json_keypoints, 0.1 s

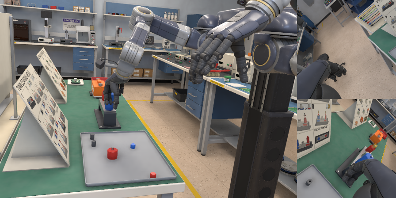R 497 -131 1016, -1 0 -100, 24 -97 0, 44, tips 15 17 124, 23 77 125, 7 77 125, -10 40 66, -21 39 60. L 361 381 1226, 0 0 -100, -100 0 0, 96, tips 15 12 123, 21 -106 124, 4 -106 125, -13 -107 122, -28 -104 102. Base. Camera 664 867 1314, -29 -92 -26, -96 28 8
{"right": {"points": [497.7, -130.8, 1136.1, 489.1, -100.1, 1016.0, 504.9, -162.6, 1016.2], "thumb": [14.8, 17.2, 124.1], "index": [23.4, 76.7, 125.4], "middle": [6.5, 76.7, 125.1], "ring": [-9.8, 39.8, 66.3], "little": [-21.4, 38.8, 59.9]}, "left": {"points": [361.8, 381.0, 1346.0, 303.4, 381.5, 1226.2, 419.4, 381.0, 1225.8], "thumb": [15.1, 12.0, 123.1], "index": [21.1, -105.7, 124.2], "middle": [4.0, -106.2, 125.3], "ring": [-12.5, -106.9, 121.5], "little": [-28.1, -104.4, 102.2]}, "base": [0.0, 0.0, 0.000]}

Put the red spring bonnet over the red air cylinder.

{"right": {"points": [500.5, -102.2, 1125.4, 487.5, -72.4, 1005.4, 512.4, -132.3, 1005.4], "thumb": [14.7, 17.0, 124.1], "index": [23.2, 76.4, 125.1], "middle": [6.6, 76.4, 124.8], "ring": [-9.8, 39.7, 66.2], "little": [-21.1, 38.9, 59.5]}, "left": {"points": [361.9, 380.8, 1345.9, 303.4, 381.4, 1226.1, 419.4, 380.9, 1225.7]}}
